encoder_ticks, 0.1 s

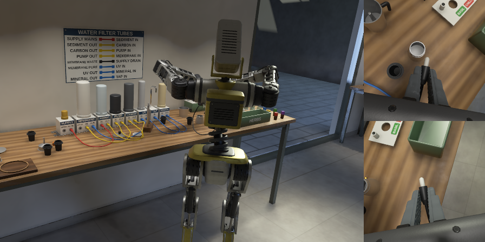R joints 105 13 -115 93 -107 74 -76, 528 -53 164, 47 -17 -87, -34 -94 0, 13. L joints 104 31 -116 89 -100 48 -134, 588 117 166, 48 -16 -86, -32 -95 0, 13. Torso joints 422. Base. Camera -1544 95 727, 95 6 -31, 9 -99 7
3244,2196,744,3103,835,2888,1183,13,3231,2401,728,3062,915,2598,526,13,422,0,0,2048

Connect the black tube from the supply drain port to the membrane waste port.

3245,2197,745,3106,835,2889,1184,0,3229,2398,733,3053,925,2598,505,0,422,0,0,2048
